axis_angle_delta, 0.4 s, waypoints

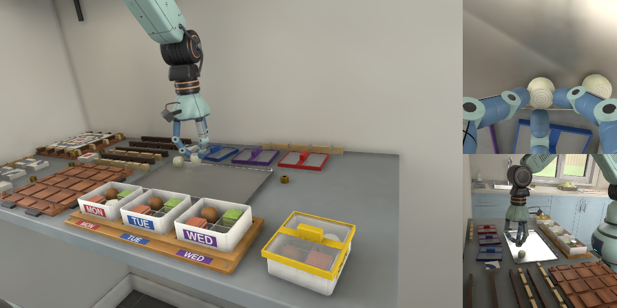R 500 197 909, -1 0 -100, 25 97 -1, 17, tips 0 -19 147, 17 12 147, -9 5 144. Base. Camera 63 -368 1146, 66 67 -34, 68 -73 -11

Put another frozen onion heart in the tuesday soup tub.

position: -12.1 -8.9 2.6; rotation: -0.18 0.95 -0.26 0.1; gripper: 0.2; thumb: 0.0 0.6 -0.3; index: -0.6 -0.9 -0.3; middle: 0.0 0.0 0.0
base: 0.0 0.0 0.0
